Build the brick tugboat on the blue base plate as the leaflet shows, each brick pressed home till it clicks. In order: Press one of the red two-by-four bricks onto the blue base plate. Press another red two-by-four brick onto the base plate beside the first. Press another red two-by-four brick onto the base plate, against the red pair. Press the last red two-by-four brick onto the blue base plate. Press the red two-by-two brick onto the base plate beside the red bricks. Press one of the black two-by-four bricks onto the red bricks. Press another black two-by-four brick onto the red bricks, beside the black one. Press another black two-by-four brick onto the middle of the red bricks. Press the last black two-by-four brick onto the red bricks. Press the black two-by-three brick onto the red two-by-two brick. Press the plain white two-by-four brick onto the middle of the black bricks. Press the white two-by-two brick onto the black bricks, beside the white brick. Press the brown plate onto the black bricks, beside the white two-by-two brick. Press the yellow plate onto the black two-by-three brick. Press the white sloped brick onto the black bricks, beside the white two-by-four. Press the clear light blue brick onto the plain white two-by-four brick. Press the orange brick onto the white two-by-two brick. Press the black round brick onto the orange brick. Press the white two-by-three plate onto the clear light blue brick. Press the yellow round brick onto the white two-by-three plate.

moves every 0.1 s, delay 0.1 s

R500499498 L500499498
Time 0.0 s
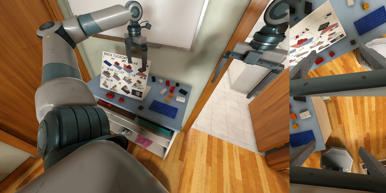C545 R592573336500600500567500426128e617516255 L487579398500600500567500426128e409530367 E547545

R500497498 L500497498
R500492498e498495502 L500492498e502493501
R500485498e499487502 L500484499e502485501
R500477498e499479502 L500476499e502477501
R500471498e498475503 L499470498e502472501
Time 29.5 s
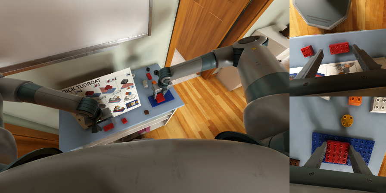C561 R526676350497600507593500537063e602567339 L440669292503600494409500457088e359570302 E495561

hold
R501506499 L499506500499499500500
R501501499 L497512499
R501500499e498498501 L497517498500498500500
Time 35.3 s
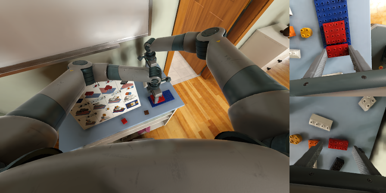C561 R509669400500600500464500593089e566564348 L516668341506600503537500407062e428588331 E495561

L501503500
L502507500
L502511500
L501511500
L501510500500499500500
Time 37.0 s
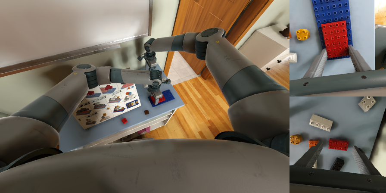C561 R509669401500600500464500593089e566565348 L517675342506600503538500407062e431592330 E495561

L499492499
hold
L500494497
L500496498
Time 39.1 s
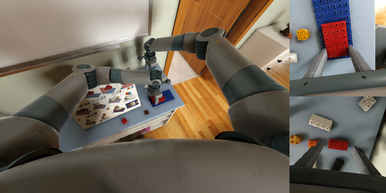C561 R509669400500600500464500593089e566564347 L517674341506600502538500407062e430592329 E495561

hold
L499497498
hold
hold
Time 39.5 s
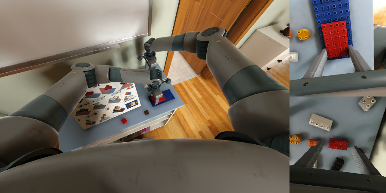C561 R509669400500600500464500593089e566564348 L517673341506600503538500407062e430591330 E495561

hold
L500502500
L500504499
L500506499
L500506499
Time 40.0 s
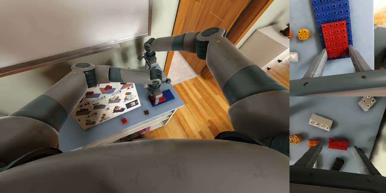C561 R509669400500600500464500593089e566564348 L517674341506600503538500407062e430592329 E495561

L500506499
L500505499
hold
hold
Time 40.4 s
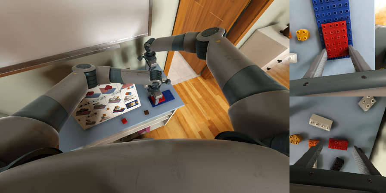C561 R509669400500600500464500593089e566564348 L517675342506600503538500407062e430592329 E495561

hold
R500506500 L499502499
R500512501 L499500499
R500518500
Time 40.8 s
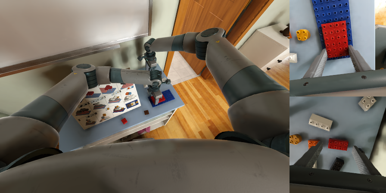C561 R509672401500600500464500593089e565566348 L517675342506600503538500407062e430592329 E495561

R500518500500499500500 L500500499500500500515
R500515499
R500510499
R500505498
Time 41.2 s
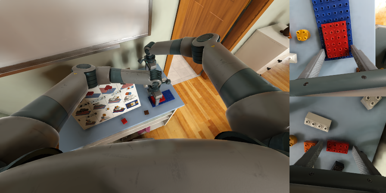C561 R509677400500600500463500593089e563570347 L517675341506600503538500407077e430592329 E495561

hold
L499499499
R500499499500500500460
R500499499500500500460
R500499499500500500460
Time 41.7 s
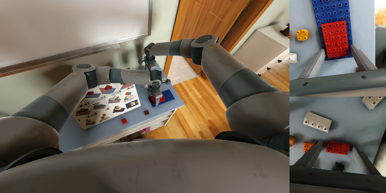C561 R509678401500600500463500593063e563571346 L517675341506600503538500407077e430592329 E495561

R500499499500500499460
R500499499500500499490
R500499499500500500490
R500499499500500500490
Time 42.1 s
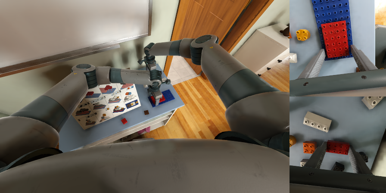C561 R509678401500600500463500593063e563571347 L517675341506600503538500407077e430592329 E495561

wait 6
R500499498
hold
hold
R500499498
hold
hold
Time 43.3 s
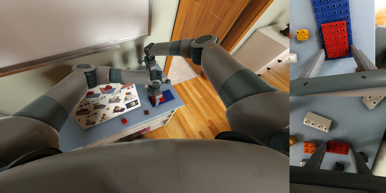C561 R509678400500600500463500593063e563571347 L517675341506600503538500407077e430592329 E495561

R500490498500501500500e498494502 L500489499
R502481496 L498478499
R508472486 L491462497
R516471472 L482452495501500500479
R525475457e548472498 L470443492
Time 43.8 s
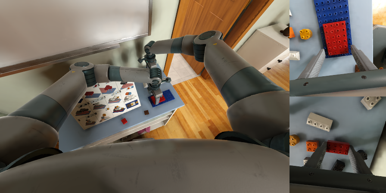C561 R512670397500600500464500593063e570563347 L515665341507600503538500407066e427587331 E495561

R533482445e554474494 L460439490501501501500
R537490438499499500500e555481490 L452439489501502501500
R539495435e553487487 L447441488501502501500
R539498435e550489485 L442446487501501501500
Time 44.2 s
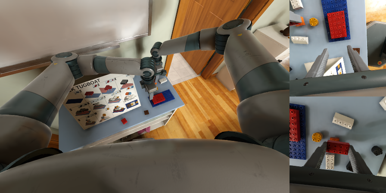C561 R522666380500600501463499593063e589555344 L502647338506600505537502407056e411575332 E495561

R538500436 L438449487501501501500
R534501441 L435453488501501501500e438463482
R530503448 L432455489e436464475
R522506461499499500500 L430458490500500501500
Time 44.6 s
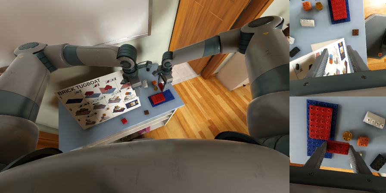C561 R535666358500600501463499593063e605552339 L478627334506600507535505407056e389562327 E495561

R516508473 L429461492
R508506485 L428464494499499501500
R503503493 L427465496
L426467499499498502500
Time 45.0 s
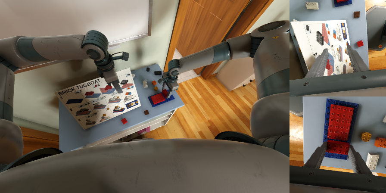C561 R540669351500600500462500593063e609554336 L457616333506600507536505407056e367553312 E495561

L425469502499498502500
L425471506498498502500
R501499499 L425474509498498501500
L425480512498498501500
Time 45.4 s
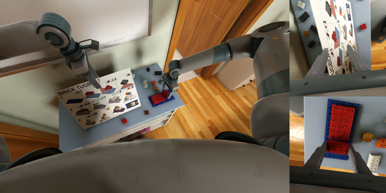C561 R540669351500600500462500593063e610554336 L431606334504600506538504407056e350547293 E495561

Re500501500 L424487514499498502500e473493453
L424498516
L425509517499499503500
L432527516
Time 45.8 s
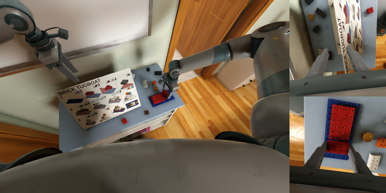C561 R540669351500600500462500593063e610554336 L402603340503600504539502408056e341546277 E495561

L441543514498500502500
L453559509499500502500
L464568506499500502500
L473570503e500521496
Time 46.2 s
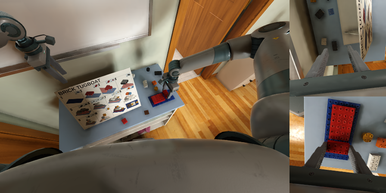C561 R540669351500600500462500593063e610554336 L383620344502600501539501408056e339552270 E495561

L480568502500501502500e502520501
L484562500e503518503
L488556500500501501500e504516506
L490551499e504517505
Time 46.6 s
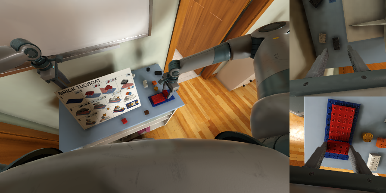C561 R540669351500600500462500593063e610554336 L377640345500600501539500408056e339558270 E495561

L491549499e505517507
L491550499
L492550499500501500500
L494544499
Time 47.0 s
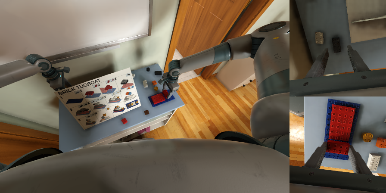C561 R540668351500600500462500593063e610554336 L373658345500600500538500408056e340564271 E495561

L496533499
L498519499
hold
hold
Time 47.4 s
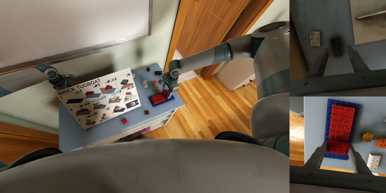C561 R540668351500600500462500593063e610554336 L372670345501600500538500407056e342568273 E495561

hold
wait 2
L502498500
R501500500
hold
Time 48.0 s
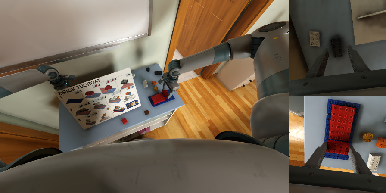C561 R540668351500600500462500593063e610554336 L372670345501600500538500407056e342568273 E495561

hold
hold
R501504499
R502509498
R501512498
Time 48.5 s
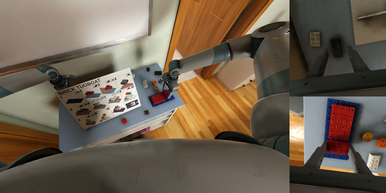C561 R540670351500600500462500593063e610555336 L372670345501600500538500407056e342568273 E495561

R501512499
R500510499
R500508499 L501499499
R499506498
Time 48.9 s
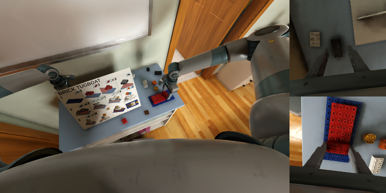C561 R540674351500600500462500593063e609558336 L372670345501600500538500407056e342568273 E495561

R500505498
R500507499
R501509499
R501512499
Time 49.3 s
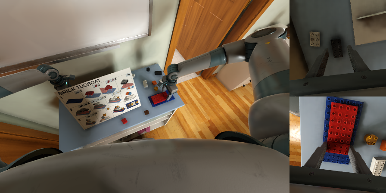C561 R540675351500600500462500593063e608559337 L372670345501600500538500407056e342568273 E495561

R501515499
R501515499500500501500
hold
hold
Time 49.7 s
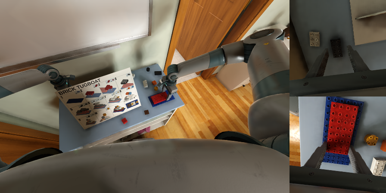C561 R540676352500600500462500593063e608560338 L372670346501600500538500407056e342568274 E495561

hold
R501507499
R501501499
R501500499e498499501
R501500499500500500515e499498501
